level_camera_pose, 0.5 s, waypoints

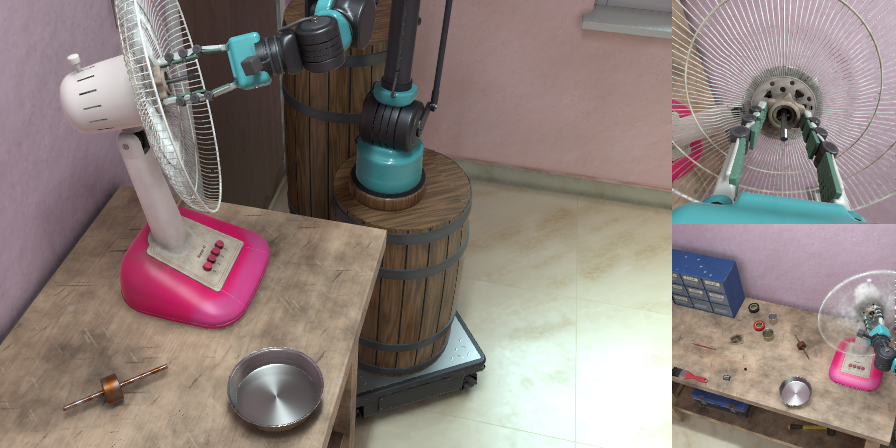R -269 637 1082, -97 20 -13, -24 -79 56, 49. Camera 1937, 0 66 75, 100 -1 0
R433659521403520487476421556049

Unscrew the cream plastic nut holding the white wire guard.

R433659521403519487477421557070
